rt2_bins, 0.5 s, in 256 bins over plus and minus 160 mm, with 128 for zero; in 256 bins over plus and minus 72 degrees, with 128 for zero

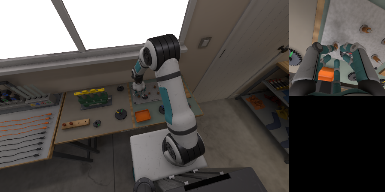R 569 100 68, 0 0 -100, -56 -83 0, 36, tips 0 -26 146, 25 -8 146, 16 21 146, -15 21 147, -25 -8 146. Base. Head -12 56. Camera 12 173 854, 55 -12 -83, -21 -98 0

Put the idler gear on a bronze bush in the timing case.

0 96 56 135 128 128 157 196 128 128 128 128 128 128 128 128 128 128 128 128 128 128 128 128 128 128 128 128
